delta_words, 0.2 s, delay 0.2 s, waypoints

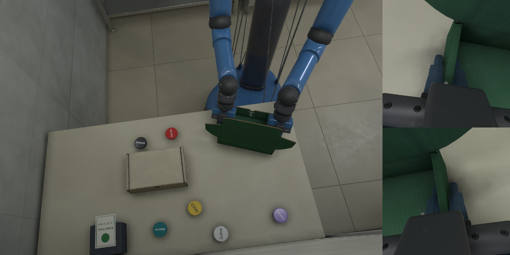R 54 1132 462, -14 84 -52, -97 0 25, 13. L 277 1132 407, -13 84 -52, -97 0 25, 13. Base. Camera 1159, -6 92 39, 100 7 0

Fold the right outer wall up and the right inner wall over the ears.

R left 2 down 20 near 4 tipaway 1 open 10 L down 20 near 4 tipaway 1 open 10 B501500500
